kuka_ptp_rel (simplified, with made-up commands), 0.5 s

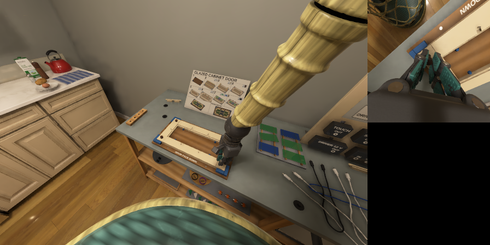R joints 153 -7 21 135 -10 -17 -85, 486 -56 76, 0 0 -100, 90 45 0, 13. Torso joints 624. Base. Camera 130 26 618, 69 23 -68, 32 -95 0

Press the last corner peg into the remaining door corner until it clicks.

PTP_REL {A1 -0.72, A2 -0.22, A3 -0.26, A4 -0.07, A5 -0.18, A6 0.65, A7 0.04}
GRIP(0.0)
